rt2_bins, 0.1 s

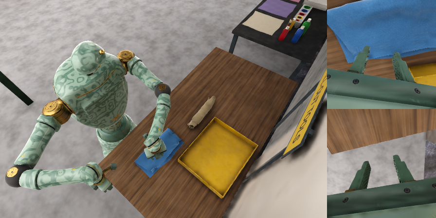R 466 -312 127, 1 1 -100, 100 1 1, 48. L 547 -25 69, 0 2 -100, 43 90 2, 48. Base. Camera 849 -242 1106, -39 39 -83, 76 65 -5

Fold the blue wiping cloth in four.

0 126 124 129 128 128 128 143 125 115 124 128 127 150 145 128 128 128
